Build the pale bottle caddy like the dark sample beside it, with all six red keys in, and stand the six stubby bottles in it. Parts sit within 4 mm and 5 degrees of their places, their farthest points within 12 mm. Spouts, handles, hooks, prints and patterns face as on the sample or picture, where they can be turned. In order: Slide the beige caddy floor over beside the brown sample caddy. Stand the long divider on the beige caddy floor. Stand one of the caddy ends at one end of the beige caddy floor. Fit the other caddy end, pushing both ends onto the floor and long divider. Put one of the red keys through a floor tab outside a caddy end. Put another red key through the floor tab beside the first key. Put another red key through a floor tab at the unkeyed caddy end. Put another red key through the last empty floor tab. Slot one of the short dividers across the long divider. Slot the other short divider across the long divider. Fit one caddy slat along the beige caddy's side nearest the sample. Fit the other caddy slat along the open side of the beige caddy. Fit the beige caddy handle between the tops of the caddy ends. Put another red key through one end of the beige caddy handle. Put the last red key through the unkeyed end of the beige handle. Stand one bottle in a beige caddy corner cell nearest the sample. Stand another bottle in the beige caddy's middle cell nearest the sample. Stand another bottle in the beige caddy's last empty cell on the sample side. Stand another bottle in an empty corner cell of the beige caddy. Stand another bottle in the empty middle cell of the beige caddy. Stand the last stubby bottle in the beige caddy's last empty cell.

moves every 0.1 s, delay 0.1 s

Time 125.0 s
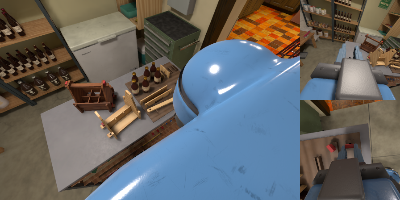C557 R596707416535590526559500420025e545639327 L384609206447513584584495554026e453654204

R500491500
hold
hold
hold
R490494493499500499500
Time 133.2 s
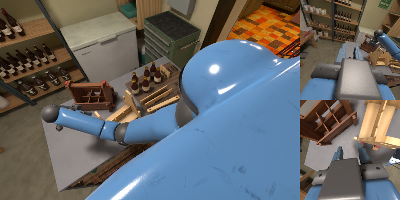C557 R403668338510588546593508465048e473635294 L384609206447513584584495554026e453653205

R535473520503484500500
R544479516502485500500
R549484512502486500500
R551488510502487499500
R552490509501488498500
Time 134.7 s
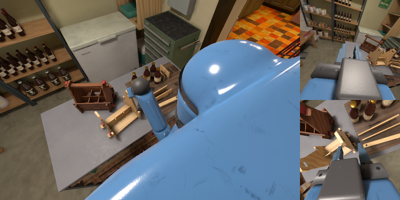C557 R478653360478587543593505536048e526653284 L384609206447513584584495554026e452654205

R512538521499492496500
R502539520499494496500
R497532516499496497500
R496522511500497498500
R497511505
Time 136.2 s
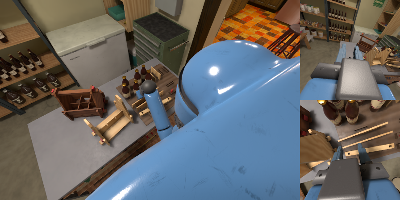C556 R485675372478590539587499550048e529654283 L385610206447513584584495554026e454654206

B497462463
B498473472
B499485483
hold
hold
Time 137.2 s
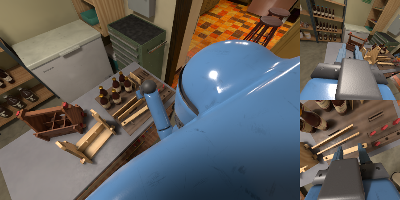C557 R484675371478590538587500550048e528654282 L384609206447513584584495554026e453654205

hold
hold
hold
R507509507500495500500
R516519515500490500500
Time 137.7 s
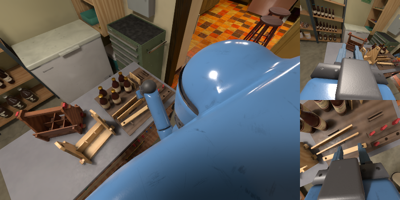C557 R484675371478590538587500550048e528654282 L384609206447513584584495554026e453654205

R523526521500486500500
R527531525500482500500
R528534526500481500500
R528533526500481500500
R527531524500482499500
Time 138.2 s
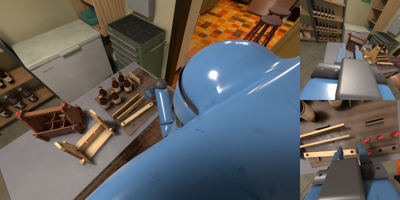C557 R496690383468590530569500572048e526653287 L384609206447513584584495554026e452654204

R524528522501484499500
R519522517501488500500
R513514511500491500500
R507507505
R503502501
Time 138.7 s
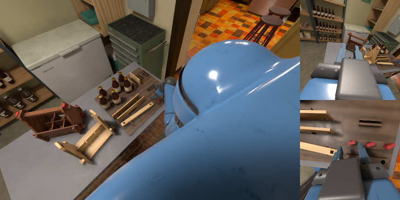C557 R507704393460590521547500588048e528652301 L384609206447513584584495554026e452654204

R500500500501500499500
hold
hold
hold
hold
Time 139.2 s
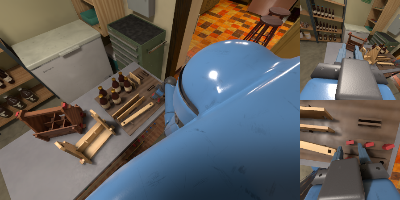C557 R508704394461590521546499589048e528651302 L384609206447513584584495554026e453654205

hold
R501499500
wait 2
R500500501
hold
R500500500
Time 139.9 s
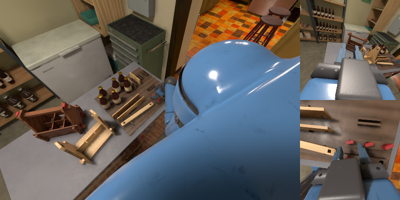C557 R508704394461590521546499589048e528651302 L384609206447513584584495554026e453654205

R499503500
R497509502
R495512504499500500500
R495512503
R497509502
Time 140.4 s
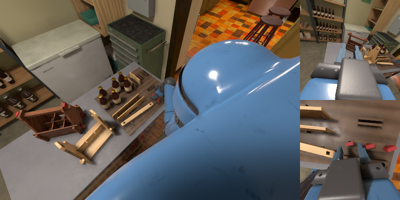C557 R507708395461590520546500589048e528651303 L384609206447513584584495554026e453654205

R499504501
hold
hold
R500499500500500500460
R500500500500500500460
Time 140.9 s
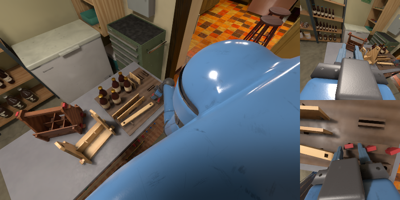C557 R506710396461590520546500589048e527651304 L384609206447513584584495554026e453654205

R500500500500500500460
R500500500500500500460
R500500500500500500471
hold
R500495500
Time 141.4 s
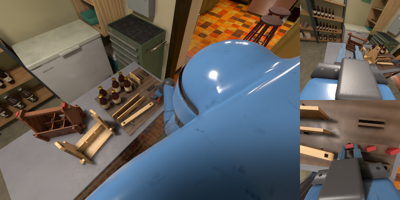C557 R506710396461590520546500589024e527651304 L384609206447513584584495554026e453653205

R500488500
R500483500
R500483500
R500488500
R500495500
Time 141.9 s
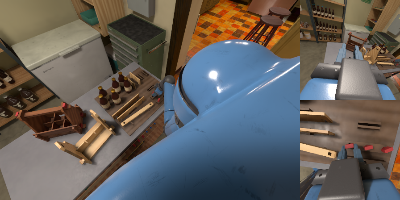C557 R506703396461590520546500589024e527651304 L384609206447513584584495554026e453654205

hold
hold
R491491494500495500500
R481481488500490500500
R471476483500485500500
R464476478500482500500
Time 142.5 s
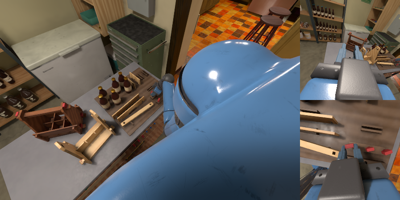C557 R502699393460590517539500592024e527651303 L384609206447513584584495554026e452653204

R459479476500481500500
R456483476500481501500
R454487476499481501500
R453490475499481500500
R453493475500480500500
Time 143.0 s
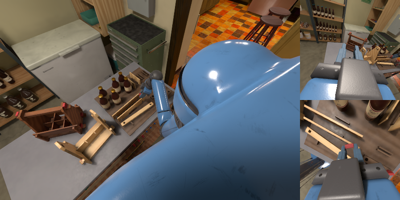C557 R480688380457590502505500600024e522651303 L384609206447513584584495554026e453654205

R454496475500481501500
R454498476500481501500
R454501476500481501500
R454504476500481500500
R455506476500481500500
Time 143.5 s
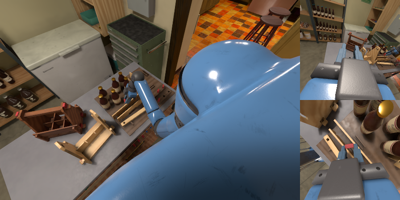C557 R454686366458590486468500595024e515650305 L384609206447513584584495554026e453654205

R455508477500481501500
R456511477500481501500
R457515476500481500500
R459518476500482500500
R464521478500483500500
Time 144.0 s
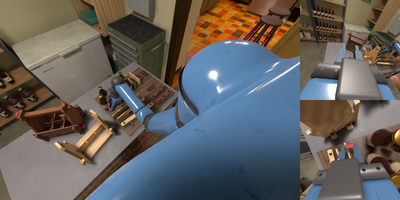C557 R429692353467590472436500577024e502646310 L384609206447513584584495554026e453654204

R469522480500484500500
R477519485500488500500
R486514490500492500500
R493508494500496501500
hold
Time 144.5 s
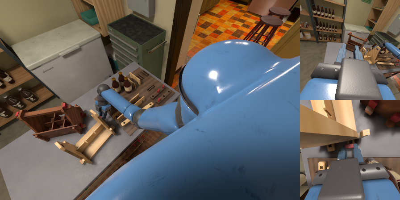C557 R415702343475590464419501558024e490639314 L384609206447513584584495554026e453654205

R501500500500500500500
hold
hold
hold
R498502499
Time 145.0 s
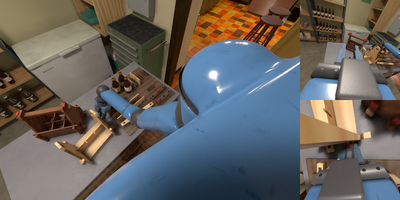C557 R413704342475590464417500556024e489639314 L384609206447513584584495554026e453654205

R497505498
R498506498
R500507499
R500508499
R500510500
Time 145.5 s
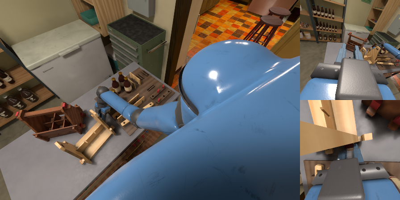C557 R412707342475590463417500556024e488638314 L384609206447513584584495554026e453654205

R501513501
R501515501
R501511501
hold
hold
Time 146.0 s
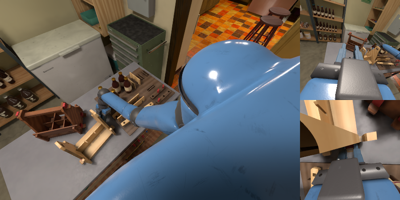C557 R412711342475589463417500556024e486637316 L384609206447513584584495554026e452654205

R501503501
R501501501501500500515
hold
hold
hold
hold
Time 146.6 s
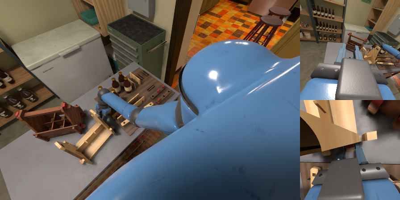C557 R412711342475590463417500556039e487638315 L384609206447513584584495554026e453653205

hold
R500498500
R503489502500501499500
R508479504500503499508
R519474507500508500500
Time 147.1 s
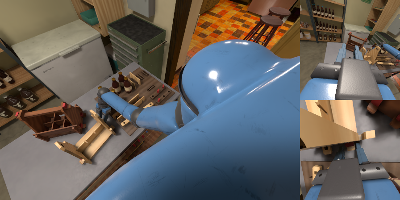C557 R413708342475590464418500557039e488638314 L384609206447513584584495554026e453654205

R531474509500514500500
R541478512500517500500
R546483516500517500500
R548489518500518500500
R548493519499518500500
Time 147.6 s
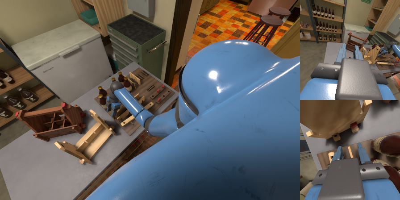C557 R433696349466590473437500578047e504647307 L384609206447513584584495554026e452654205

R549496520499518500500
R549497520500517500500
R549498519500517500500
R550499519500517500500
R550500520500517499500
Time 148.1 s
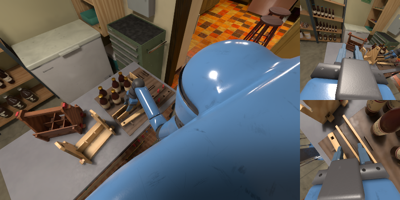C557 R460694360458590485466500594047e518652299 L384609206447513584584495554026e453654204

R550501520500516499500
R550501519500516500500
R550501519500516500500
R550501519500516499500
R550502519500515499500
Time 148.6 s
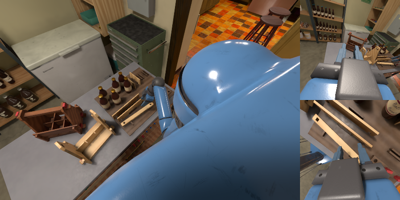C557 R487694371456590498497500600047e525653294 L384609206447513584584495554026e453654204

R550506519500515499500
R549510520500516499500
R545515518500516500500
R538519516500514500500
R528518512500511499500
